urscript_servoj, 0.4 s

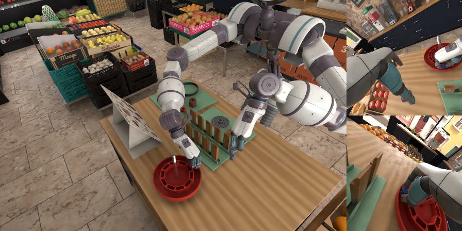R joints 102 9 -92 63 111 -47 -44, 798 224 927, 0 11 -99, 8 99 11, 4, tips 16 41 151, 25 75 155, 9 56 79. L joints 75 61 -35 120 49 -100 60, 681 373 1132, 1 0 -100, -92 -39 -1, 79, tips 22 11 152, 21 -122 154, 8 -54 93. Torso joints 483. Base. Camera 1136 698 1806, -36 -64 -68, -82 56 -10
servoj([1.7759, 0.1619, -1.5994, 1.1025, 1.9423, -0.8242, -0.7649]) # right
rq_move(247) # right
set_thumb([0.016, 0.041, 0.151]) # right
set_index([0.025, 0.075, 0.155]) # right
set_middle([0.009, 0.056, 0.079]) # right
servoj([1.3057, 1.0727, -0.6121, 2.0861, 0.8476, -1.7367, 1.0441]) # left
rq_move(85) # left
set_thumb([0.022, 0.011, 0.152]) # left
set_index([0.021, -0.122, 0.154]) # left
set_middle([0.008, -0.054, 0.093]) # left
set_torso([0.483])
set_base([0.000, 0.000, 0.0000])

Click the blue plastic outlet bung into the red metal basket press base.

servoj([1.8178, 0.1805, -1.6121, 1.1431, 1.9516, -0.8223, -0.7163]) # right
rq_move(243) # right
set_thumb([0.016, 0.040, 0.151]) # right
set_index([0.025, 0.077, 0.155]) # right
servoj([1.2854, 1.0563, -0.6159, 2.1181, 0.8475, -1.7205, 1.0589]) # left
rq_move(138) # left
set_thumb([0.022, -0.006, 0.153]) # left
set_index([0.021, -0.102, 0.155]) # left
set_torso([0.485])
